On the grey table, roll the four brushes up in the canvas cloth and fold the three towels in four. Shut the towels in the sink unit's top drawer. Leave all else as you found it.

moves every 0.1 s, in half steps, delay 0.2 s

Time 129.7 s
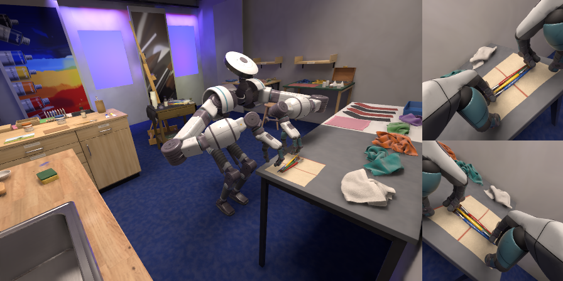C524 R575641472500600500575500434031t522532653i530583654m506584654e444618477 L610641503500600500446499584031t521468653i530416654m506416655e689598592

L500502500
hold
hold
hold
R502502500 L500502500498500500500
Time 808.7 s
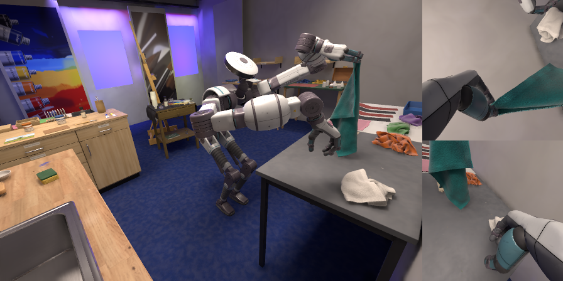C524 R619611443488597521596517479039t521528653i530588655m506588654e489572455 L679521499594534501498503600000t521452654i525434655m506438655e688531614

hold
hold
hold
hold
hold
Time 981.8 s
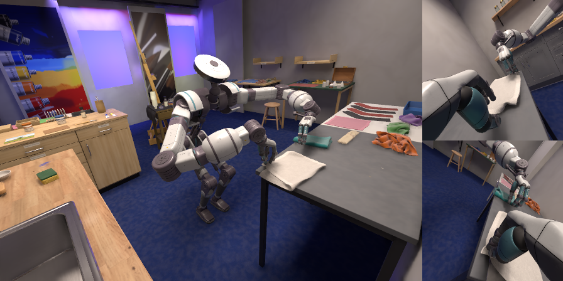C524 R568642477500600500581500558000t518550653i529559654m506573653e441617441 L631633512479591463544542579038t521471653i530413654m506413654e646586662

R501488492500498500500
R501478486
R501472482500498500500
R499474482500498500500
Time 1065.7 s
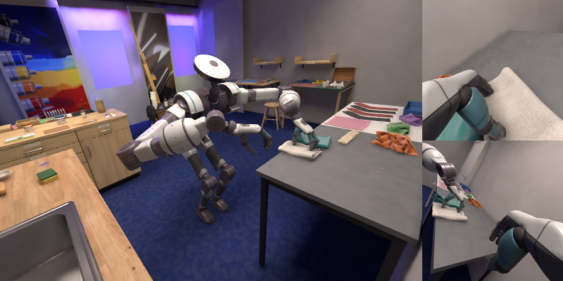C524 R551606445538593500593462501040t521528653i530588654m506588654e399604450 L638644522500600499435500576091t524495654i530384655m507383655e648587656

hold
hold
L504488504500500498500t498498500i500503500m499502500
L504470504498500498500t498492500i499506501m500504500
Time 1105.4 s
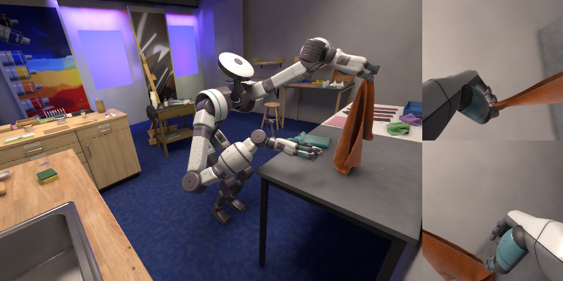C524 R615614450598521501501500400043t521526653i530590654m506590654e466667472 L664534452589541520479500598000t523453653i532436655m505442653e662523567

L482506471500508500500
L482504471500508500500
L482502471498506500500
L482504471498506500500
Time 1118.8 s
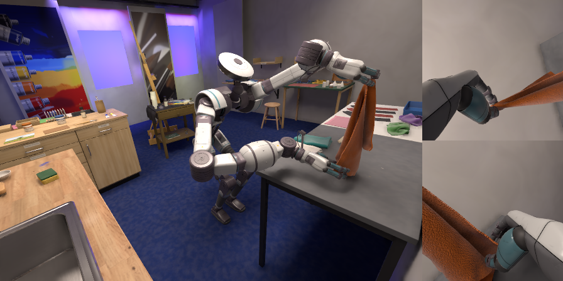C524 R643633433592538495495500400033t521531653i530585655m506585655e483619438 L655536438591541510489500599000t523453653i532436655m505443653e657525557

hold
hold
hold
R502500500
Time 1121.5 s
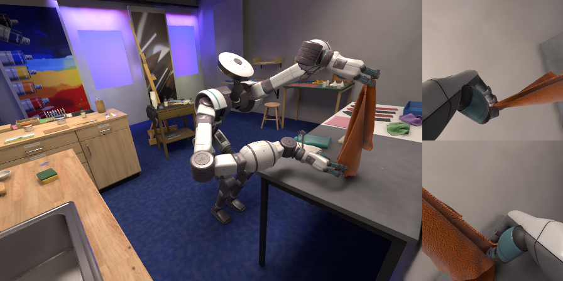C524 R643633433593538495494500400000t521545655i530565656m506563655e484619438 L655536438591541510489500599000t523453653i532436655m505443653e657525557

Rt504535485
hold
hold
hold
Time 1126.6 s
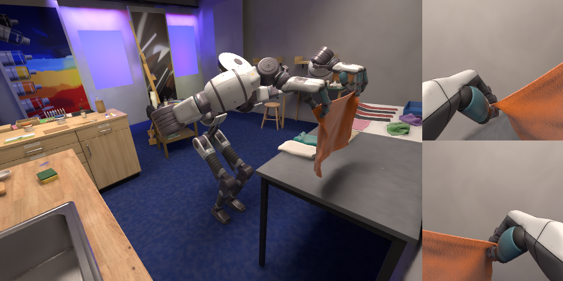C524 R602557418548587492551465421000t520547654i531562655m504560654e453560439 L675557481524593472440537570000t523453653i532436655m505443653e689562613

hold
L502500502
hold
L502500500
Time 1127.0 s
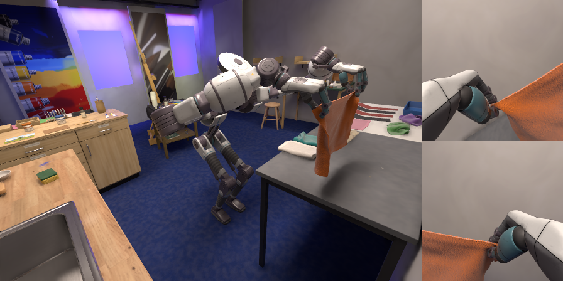C524 R602557417548587492551465421000t520547654i531562655m504560654e453561439 L675557481524593472440537571000t523453653i532436655m505443653e689562613

hold
hold
hold
hold
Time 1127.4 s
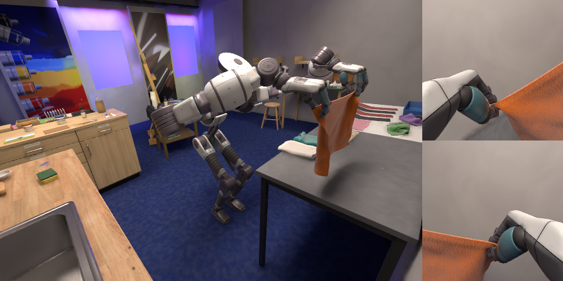C524 R602557417548587492551465421000t520547654i531562655m504560654e453561439 L676557481524593472440537571000t523453653i532436655m505443653e689562613

hold
hold
hold
hold
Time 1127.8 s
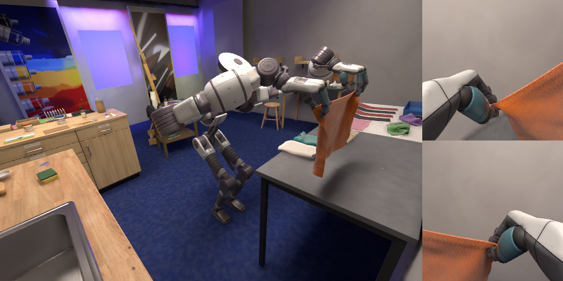C524 R602557417548587492551465421000t520547654i531562655m504560654e453561439 L676557481524593472440537571000t523453653i532436655m505443653e689562613

hold
hold
hold
hold
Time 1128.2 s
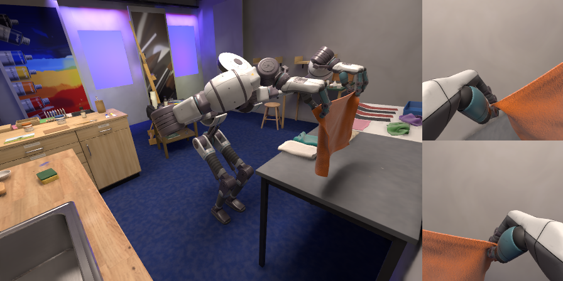C524 R602557417548587492551465421000t520547654i531562655m504560654e453561439 L676557481524593472440537571000t523453653i532436655m505443653e689562613

hold
hold
hold
hold
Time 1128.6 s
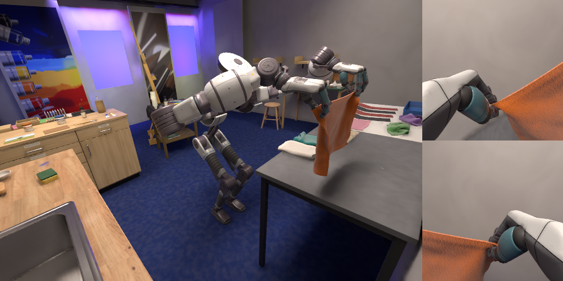C524 R602557417548587492551465421000t520547654i531562655m504560654e453561439 L676557481524593472440537571000t523453653i532436655m505443653e689562613

hold
hold
hold
hold
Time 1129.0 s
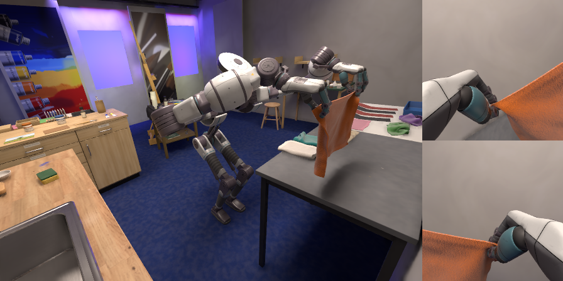C524 R602557417548587492551465421000t520547654i531562655m504560654e453561439 L676557481524593472440537571000t523453653i532436655m505443653e689562613

hold
hold
hold
hold
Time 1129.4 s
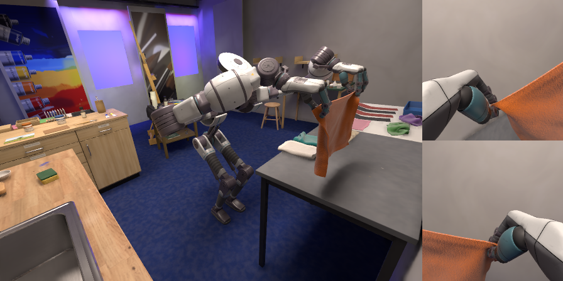C524 R602557417548587492551465421000t520547654i531562655m504560654e453561439 L676557481524593472440537571000t523453653i532436655m505443653e689562613

hold
hold
R500510502499498512500 L500512502506500502500
R500520502498498524500e512492495 L500522502512500505500e499492492
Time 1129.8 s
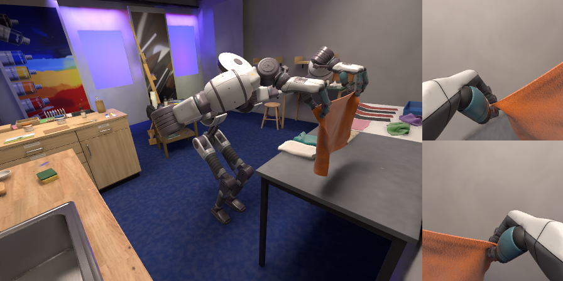C524 R602557417548587492551465421000t520547654i531562655m504560654e453561439 L676557481524593472440537571000t523453653i532436655m505443653e689562613

R504526502496498530500e532476494 L500528500516498507500
R504526500496500530500e536474495 L500526500518498505500
R502524502496500530500e536476495 L498526500518500505500
R500530504496498530500e538482495 L498528502516500505500
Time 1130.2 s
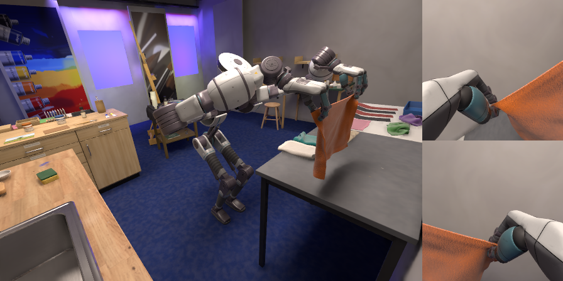C524 R601561418537593492556471422000t520547654i531562655m504560654e457558438 L675561482522595479438530573000t523453653i532436655m505443653e689561612

R502526502496498528500e538478497 L500526502516498505500
R504526502498500530500 L500526502518498505500
R504526502498500530500 L500526500518500507500
R502526502496498530500 L500526500516500507500
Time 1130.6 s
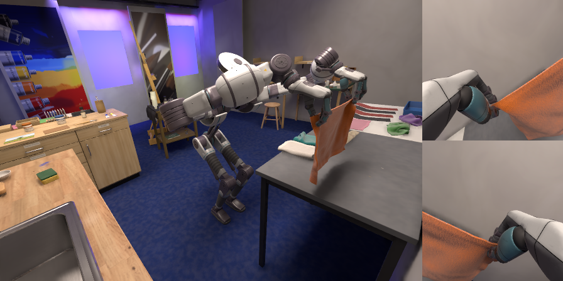C524 R601567418517598489562481424000t520547654i531562655m504560654e464554437 L675567482518598490437519575000t523453653i532436655m505443653e688560608

R502528502496498528500 L500528500516498505500
R502526502496498526500 L498524500516498505500
R500518502497500518500 L498516500
hold
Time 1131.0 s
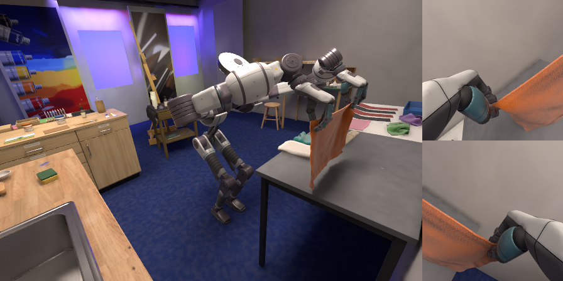C524 R600573419494599487565494424000t520547654i531562655m504560654e475549436 L675573483514599504435506576000t523453653i532436655m505443653e688560603

hold
hold
hold
hold
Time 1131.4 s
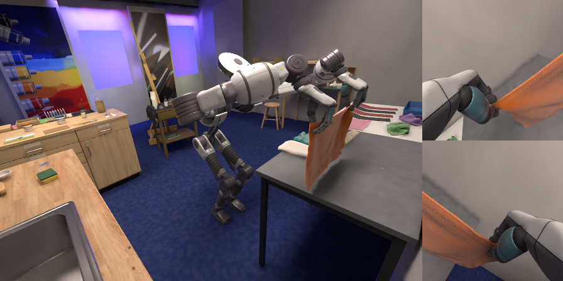C524 R600575419489598486565497424000t520547654i531562655m504560654e476549436 L675575483512599506435503576000t523453653i532436655m505443653e687560602

L502502498
hold
hold
hold
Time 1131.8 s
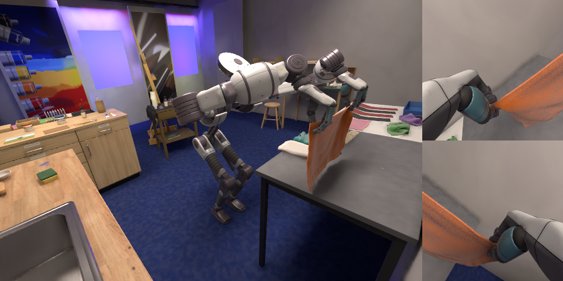C524 R600575419489598486565497424000t520547654i531562655m504560654e476549436 L675575483513599506435504576000t523453653i532436655m505443653e687560602

hold
hold
hold
hold
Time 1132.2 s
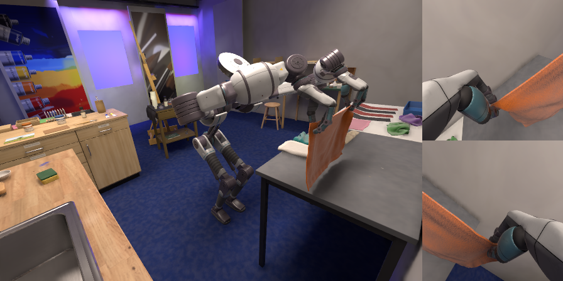C524 R600575419489598486565497424000t520547654i531562655m504560654e476549436 L675575483513599506435504576000t523453653i532436655m505443653e687560602

hold
hold
hold
hold
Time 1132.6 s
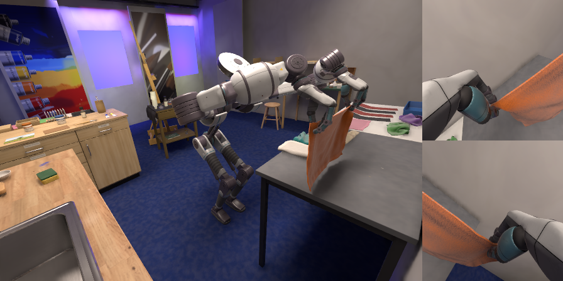C524 R600575419489598486565497424000t520547654i531562655m504560654e476549436 L675575483513599506435504576000t523453653i532436655m505443653e687560602

hold
L500500502
R491502507502500498500 L491502507
R483502515502500494500 L483504515498500498500
R477502518503500492500 L477504518
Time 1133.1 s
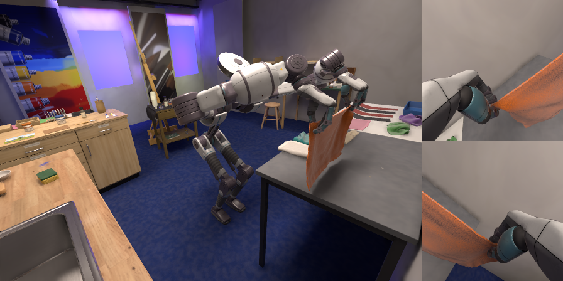C524 R600575419489598486565497424000t520547654i531562655m504560654e476549436 L675575483513599506435504576000t523453653i532436655m505443653e687560602

R475502518503500492500e468506504 L476502520498500498500
R477504518502500494500e466506504 L478502520498500498500
R479506517502500494500e468508504 L481506519
R487514511e482506503 L489514511
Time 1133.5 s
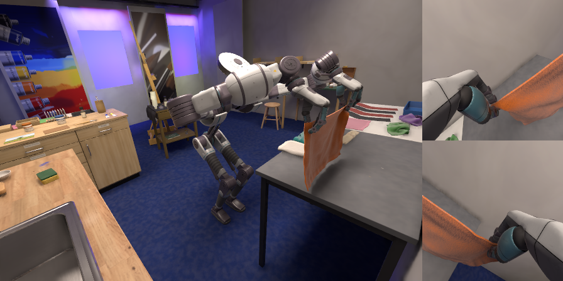C524 R595575423494599488565495424000t520547654i531562655m504560654e468551437 L670576487514599505435506576000t523453653i532436655m505443653e688561606

R496522504 L498522502
R502526498500500500500 L502526496
R504528494 L504528494
R511528487 L511528487e502508502
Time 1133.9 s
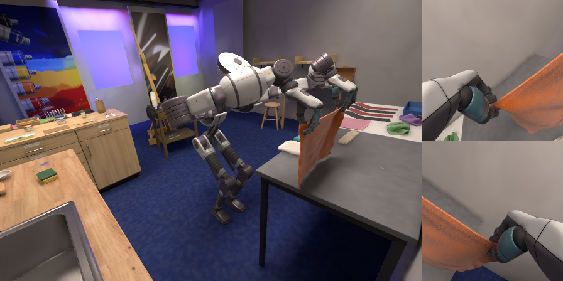C524 R593578425496599488565494424000t520547654i531562655m504560654e466552437 L668578489515599504435507576000t523453653i532436655m505443653e688562607

R520528477 L520528477
R526530472 L524530472
R526532470 L526532470
R526532470 L526530470
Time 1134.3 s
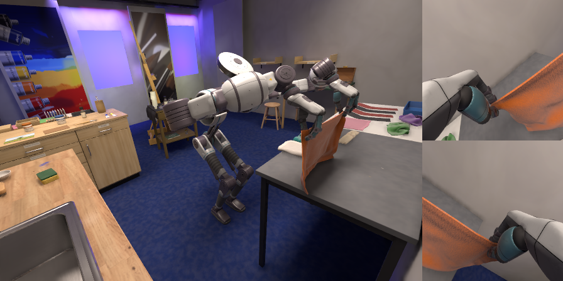C524 R596584421496599488565494424000t520547654i531562655m504560654e468555436 L671584485515599504435506576000t523453653i532436655m505443653e689565605

R524530472 L524530472
R522530474 L524530474
R522530474500500500500e514506497 L522530476
R522532476 L522530474e499508488
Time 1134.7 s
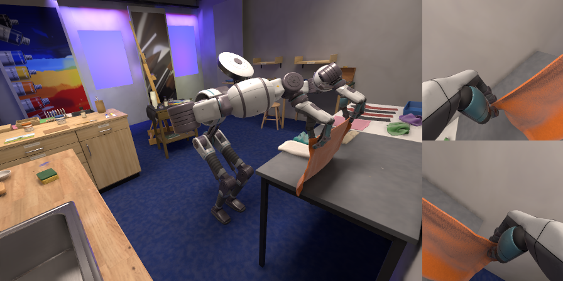C524 R601590416496599489565494424000t520547654i531562655m504560654e471558435 L676590480514599505435506576000t523453653i532436655m505443653e689568603

R524530474 L522532474
R522528476 L522526474
R520534475500500500500 L522536478
R522532474 L524530476500500500500
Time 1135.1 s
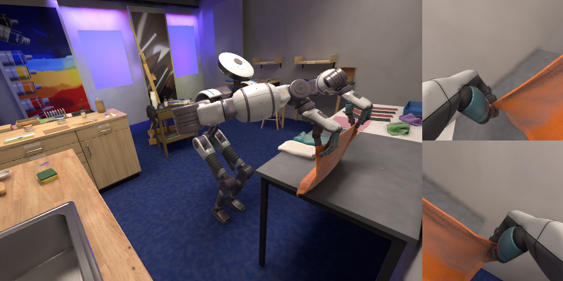C524 R606597410496599489565494424000t520547654i531562655m504560654e476559434 L681597474514599505435506576000t523453653i532436655m505443653e688571599

R524532474 L522532474
R522530476500500500500 L520530473
R522530474 L522530474
R522530476500500500500 L524530476500498500500e497508484
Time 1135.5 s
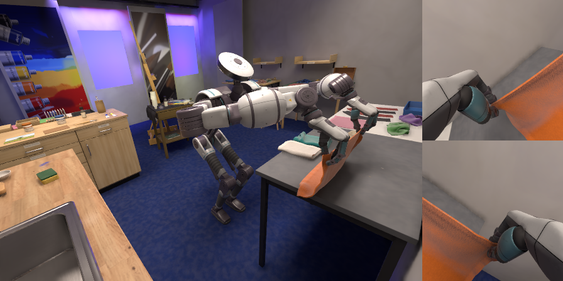C524 R610603405495599489565495424000t520547654i531562655m504560654e479562433 L685603469514599505435505576000t523453653i532436655m505443653e688574597

R522528478 L520530477500500502500
R511520485 L511518485
R504506494 L504506494
R500498500
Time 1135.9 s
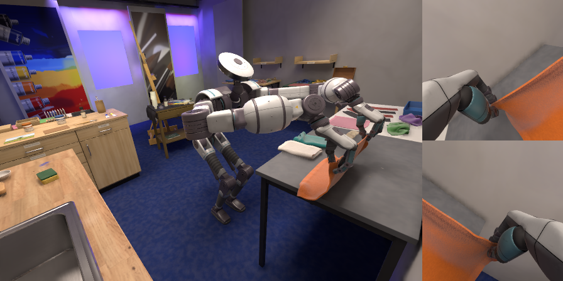C524 R615610400495599489565495424000t520547654i531562655m504560654e484565432 L689610464513599506435504576000t523453653i532436655m505443653e687576593

hold
hold
hold
hold
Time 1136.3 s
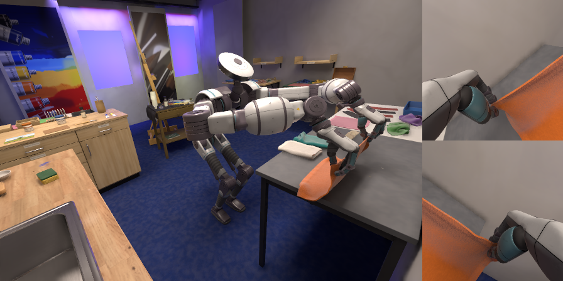C524 R615610399495599489565495424000t520547654i531562655m504560654e485565432 L690610463513599505435505576000t523453653i532436655m505443653e687577593

hold
hold
hold
hold
hold
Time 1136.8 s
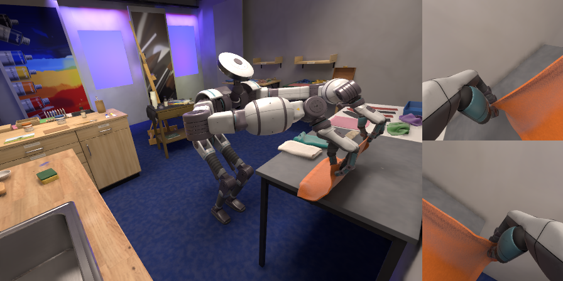C524 R615611399495599489565495424000t520547654i531562655m504560654e485566432 L690611463513599505435505576000t523453653i532436655m505443653e687577593

hold
R511506491 L511506491498500498500
R519512481498500498500 L521514482496500496500
R526518476496500496500 L526520476496500496500
R526520474494500496500e516506499 L526518474496500496500
R526518476494500496500 L526516476494500496500
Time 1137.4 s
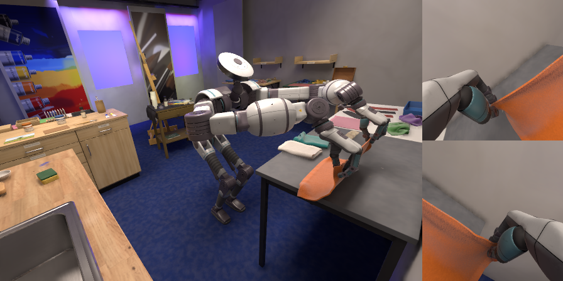C524 R618612397496599488565494424000t520547654i531562655m504560654e487566432 L693612461515599504435507576000t523453653i532436655m505443653e687578592

R526514478494500496500 L526516476494500496500
R526516478494500496500 L526518478494500496500
R526516476494500496500 L524514476494500496500e497504488
R522514476494500494500 L524512476494500496500
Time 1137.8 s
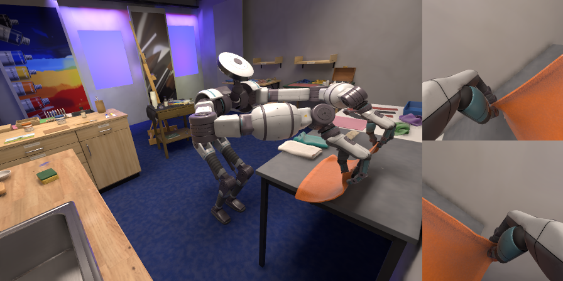C524 R624616391499599484565489425000t520547654i531562655m504560654e492569432 L699616455518598500436512576000t523453653i532436655m505443653e686581589

R520508477494500494500 L522508476494500496500
R520506475494500494500 L520508477494500496500
R522506478494500496500 L518506477492500495500
R520508477494500496500e512500501 L522506478492500493500
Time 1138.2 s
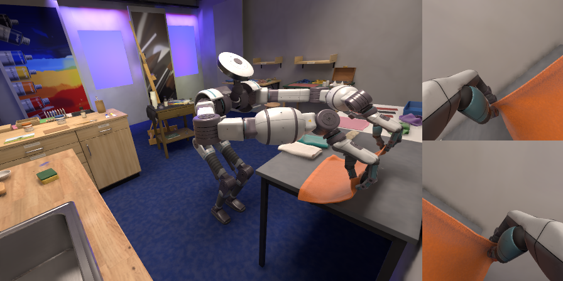C524 R628618386502598481564484425000t520547654i531562655m504560654e494571431 L703618450521598497436516575000t523453653i532436655m505443653e686581587

R520506477494500496500 L522506476494500494500
R522504476494500494500 L522506476494500496500
R520506477494500496500 L518506477494500496500e497502490
R511506485 L511504487
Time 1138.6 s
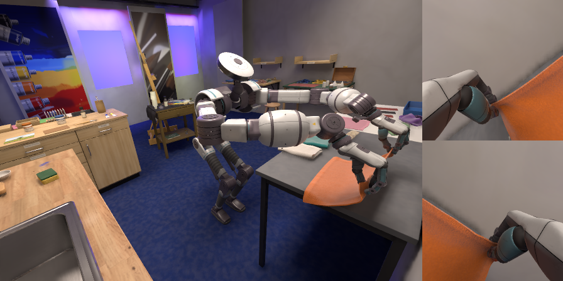C524 R633619381505597478564479426000t520547654i531562655m504560654e497571432 L708619445524597493437521574000t523453653i532436655m505443653e685583584

R504502494498500498500
L500496500
R498498502 L500498502498500500500
hold
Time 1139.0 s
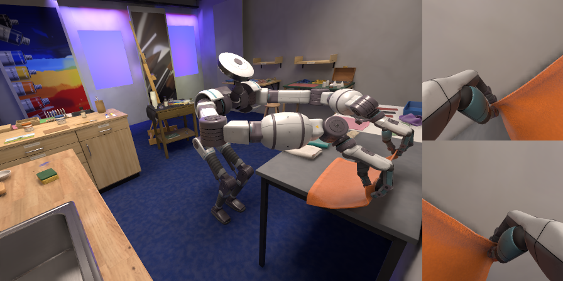C524 R635620378507597476563477426000t520547654i531562655m504560654e500573432 L710620442526596491437523574000t523453653i532436655m505443653e684584582

hold
hold
hold
hold
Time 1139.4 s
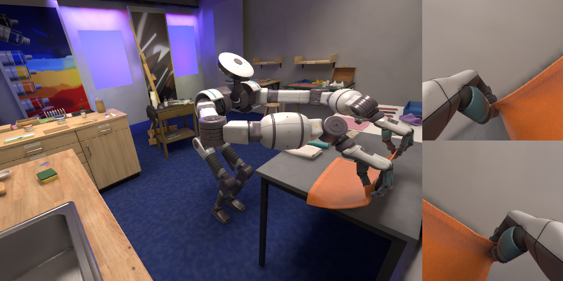C524 R635620378508597476563476426000t520547654i531562655m504560654e499573432 L710620443526596491437524574000t523453653i532436655m505443653e685584583

R487496515 L485496515498500500500
R472494528498500496500 L470494530496500500500
R463490533 L461492541496500500500
R463490533500498496500e452496499 L461490541496500502500e511498543
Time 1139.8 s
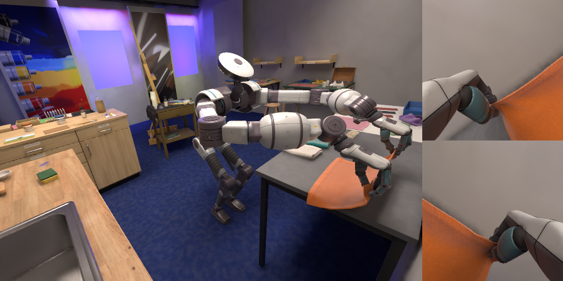C524 R634620380508597475563476426000t520547654i531562655m504560654e498573431 L708620444526596490437525574000t523453653i532436655m505443653e685584584

R465490534500498496500e454494501 L461494539496502502500e511496543
R465496534500498496500e454500501 L463498537496502502500
R467504534496500494500e454510501 L463506537492502499500
R466512532495500492500e450514502 L465512536490500495500
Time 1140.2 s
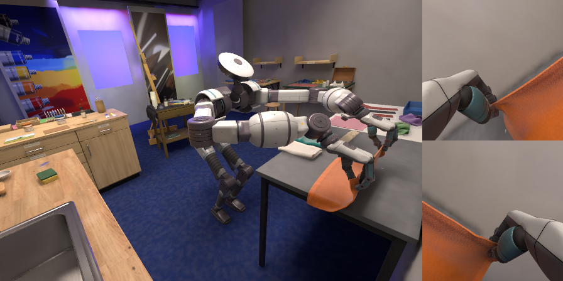C524 R626618387512596474563473427000t520547654i531562655m504560654e488573431 L699618453526596486438527573000t523453653i532436655m505443653e687584593

R466518532493500489500e452518503 L467520538488500493500
R468514530491498489500e452518505 L465514536486502493500
R468520532491498489500e454524505 L465520538488502495500
R470514530491498489500e453520507 L467516534488500493500
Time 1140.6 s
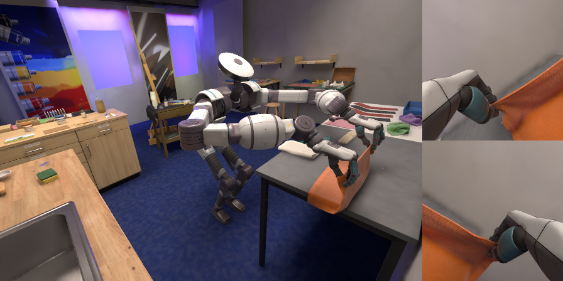C524 R619620394518594470561465429000t520547654i531562655m504560655e478575432 L692620460529593478439536571000t523453653i532436655m505443653e689587602

R470524530493500489500e457524507 L468524532488500493500
R472524524493500489500e461524507 L470524528488502495500
R474530524493498489500e463526507 L472530528490502495500
R476528524493498491500 L474530528490502495500
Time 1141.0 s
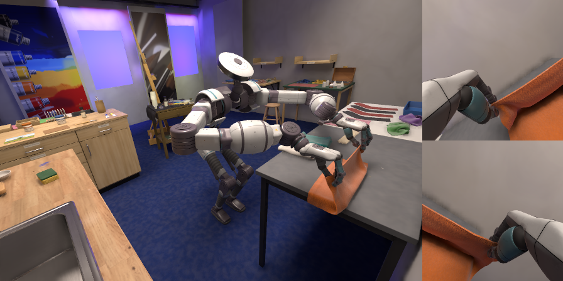C524 R613624400526589463558455432000t520547654i531562655m504560655e466581433 L685624467533589469442546568000t523453653i532436655m505443653e690593612

R474526522493498491500 L472526528488502493500
R474528522493500489500 L472528528488502493500
R474530522493500489500 L474532526488502493500
R478532520493498491500 L476532524488500495500
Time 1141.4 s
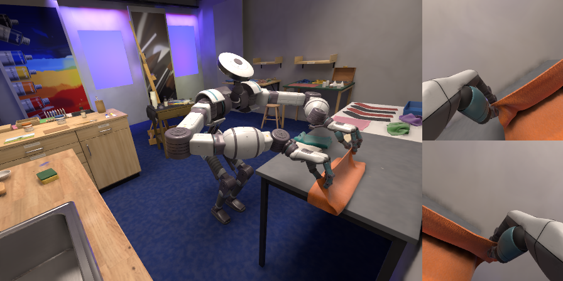C524 R609629404532585459556448435000t520547654i531562655m504560655e461585435 L680629472537585462445552565000t523453653i532436655m505443653e689597617

R479534518493498491500 L478534522490500495500e496522524
R481532517493498491500 L478532520490502493500
R485526515494500494500 L483526517492502495500
R489520509494500496500e490508503 L487522513494502498500
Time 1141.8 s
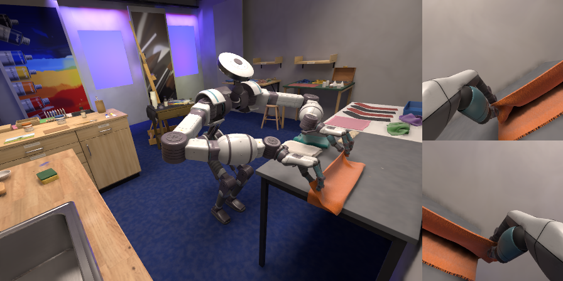C524 R604636408538581455553441439000t520547654i531562655m504560655e455591437 L675635477540580455448560561000t523453653i532436655m505443653e688603623

R491518507496500496500 L491518509496500498500
R492516505498500496500 L493518508496500498500
R496512504498500498500 L496510504
R498504502
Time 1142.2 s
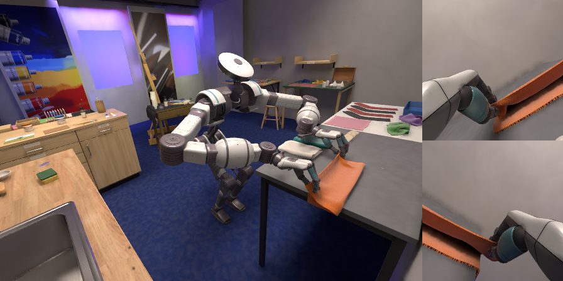C524 R602640411541578452551437441000t520547654i531562655m504560655e452594438 L672640479541577452450563559000t523453653i532436655m505443653e687607626

hold
hold
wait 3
R498506504 L498506504
R496512506 L493514508
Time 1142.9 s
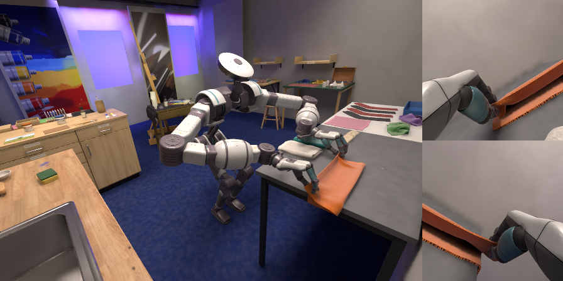C524 R601641411541577451550436442000t520547654i531562655m504560655e452595438 L672641480541577451450564558000t523453653i532436655m505443653e687608626

R495516508 L493518512
R495514508 L493514510
R498510506 L496508506
L498504502
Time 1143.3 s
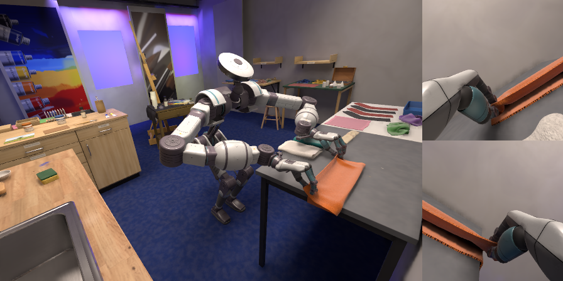C524 R601643412541577451550436442000t520547654i531562655m504560655e451597438 L671643481541577451450564558000t523453653i532436655m505443653e687609628

hold
hold
Rm502491495 Li497520491
Rt503523491i498487495m502497497 Lt501480492i497512494m501499498
Rt502505497i499504499m501509499 Lt501497498i500497499m500487501
